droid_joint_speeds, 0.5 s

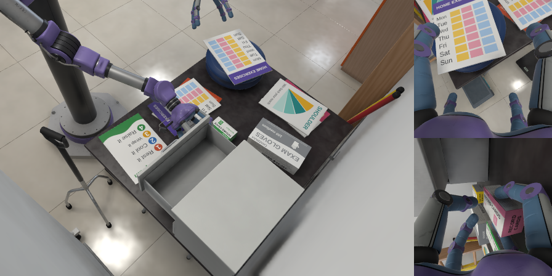R joints 29 -9 47 -80 -33 -38, 859 -256 813, 88 -38 -28, 10 73 -68, 55, tips 0 -27 175, 48 -5 178, -5 48 178, -27 0 174. L joints 12 32 91 90 -82 97, 672 325 897, 52 -54 -67, -36 -84 40, 195, tips 0 110 179, 110 0 179, 0 -110 179, -110 0 179. Camera 973 -899 1949, -9 50 -86, 94 33 10

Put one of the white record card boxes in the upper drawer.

[-0.29, 0.01, 0.54, 0.56, 0.05, -0.55, 0.79, 0.000, 0.000, 0.000, 0.000, 0.000, 0.000, 0.000, 0.000, 0.000, 0.000, 0.000, 0.000, 0.00, 0.00, 0.00, 0.00, 0.00, 0.00, 0.00, 0.000, 0.000, 0.000, 0.000, 0.000, 0.000, 0.000, 0.000, 0.000, 0.000, 0.000, 0.000]
